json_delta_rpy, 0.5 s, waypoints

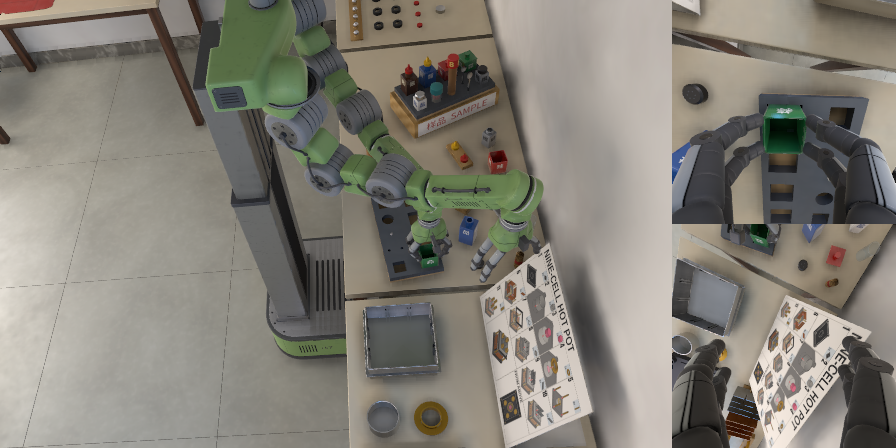R 538 -463 332, 0 0 -100, 90 44 0, 126, tips 18 -74 147, 18 74 147, -18 74 147, -18 -74 147. L 381 -268 75, 0 -2 -100, -99 -14 0, 44, tips 18 30 146, 18 -30 146, -18 -30 146, -18 30 146. Base. Camera 268 -1223 1612, -8 57 -82, 99 -2 -11

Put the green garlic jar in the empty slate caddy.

{"right": {"position": {"x": -0.3, "y": 0.3, "z": 0.1}}, "left": {"position": {"x": -0.7, "y": -0.2, "z": -5.8}, "rotation": {"roll": -0.1, "pitch": 0.0, "yaw": 0.0}, "grip": 0.23, "thumb": {"thumb_x": 0.0, "thumb_y": -5.0, "thumb_z": -1.0}, "index": {"index_x": 0.0, "index_y": 8.0, "index_z": -2.0}, "middle": {"middle_x": 0.0, "middle_y": 8.0, "middle_z": -2.0}, "ring": {"ring_x": 0.0, "ring_y": -8.0, "ring_z": -2.0}}, "base": {"forward": -0.2, "left": -0.1, "turn_left": 0.0}}
